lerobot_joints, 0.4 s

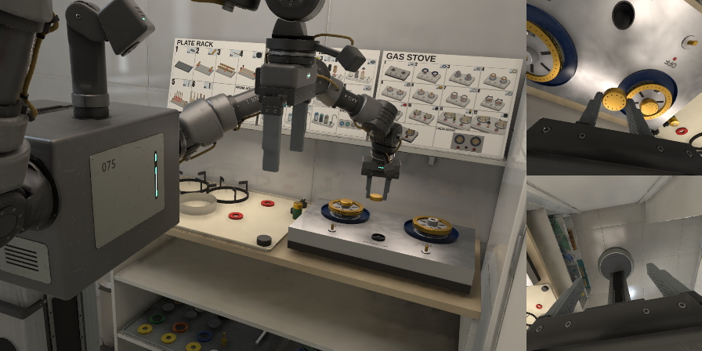R joints 164 -1 -141 93 -32 72 -172, 450 -76 479, 0 0 -100, 0 -100 0, 110. L joints -55 140 -2 61 -41 43 -152, 528 694 178, -2 17 -98, -99 -12 0, 41. Torso joints 723. Base. Camera 621 -650 631, -32 90 -30, 94 35 5
{"right_j1.pos": 163.8, "right_j2.pos": -0.9, "right_j3.pos": -140.7, "right_j4.pos": 92.6, "right_j5.pos": -31.7, "right_j6.pos": 71.6, "right_j7.pos": -172.1, "right_grip.pos": 100, "left_j1.pos": -55.0, "left_j2.pos": 139.7, "left_j3.pos": -1.8, "left_j4.pos": 61.3, "left_j5.pos": -41.3, "left_j6.pos": 43.0, "left_j7.pos": -151.8, "left_grip.pos": 37, "t1.pos": 722.9, "forward.pos": 0.0, "left.pos": 0.0, "turn_left.pos": 0.0}

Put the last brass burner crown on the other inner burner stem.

{"right_j1.pos": 163.1, "right_j2.pos": -1.2, "right_j3.pos": -141.3, "right_j4.pos": 91.8, "right_j5.pos": -31.6, "right_j6.pos": 71.8, "right_j7.pos": -172.6, "right_grip.pos": 100, "left_j1.pos": -56.1, "left_j2.pos": 140.2, "left_j3.pos": -1.7, "left_j4.pos": 60.0, "left_j5.pos": -41.1, "left_j6.pos": 43.9, "left_j7.pos": -151.7, "left_grip.pos": 28, "t1.pos": 723.0, "forward.pos": 9.1, "left.pos": 0.0, "turn_left.pos": -0.1}
